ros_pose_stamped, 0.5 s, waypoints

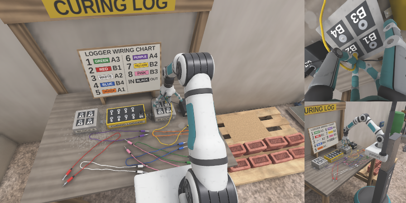R 673 -51 103, 1 -1 -100, 100 6 1, 2, tips 0 -9 132, 98 -32 140, 7 7 132, -6 8 132, -100 -32 139. Base. Camera 18 173 896, 63 -12 -76, -18 -98 0
pose: {position: {x: 0.6728, y: -0.0507, z: 0.1034}, orientation: {x: 0.687, y: 0.727, z: 0.000, w: 0.004}}
gripper: {position: 0.0025}
thumb: {thumb_x: 0.0000, thumb_y: -0.0089, thumb_z: 0.1319}
index: {index_x: 0.0985, index_y: -0.0318, index_z: 0.1400}
middle: {middle_x: 0.0066, middle_y: 0.0067, middle_z: 0.1320}
ring: {ring_x: -0.0056, ring_y: 0.0077, ring_z: 0.1317}
little: {little_x: -0.1003, little_y: -0.0325, little_z: 0.1390}
base: {forward: 0.0000, left: 0.0000, turn_left: 0.000}

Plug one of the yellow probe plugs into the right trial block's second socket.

pose: {position: {x: 0.6716, y: -0.0503, z: 0.1574}, orientation: {x: 0.682, y: 0.731, z: 0.001, w: 0.000}}
gripper: {position: 0.0240}
thumb: {thumb_x: 0.0000, thumb_y: -0.0208, thumb_z: 0.1332}
index: {index_x: 0.1123, index_y: -0.0364, index_z: 0.1293}
middle: {middle_x: 0.0115, middle_y: 0.0163, middle_z: 0.1329}
ring: {ring_x: -0.0116, ring_y: 0.0162, ring_z: 0.1326}
little: {little_x: -0.1126, little_y: -0.0362, little_z: 0.1294}
base: {forward: -0.0001, left: 0.0001, turn_left: 0.000}
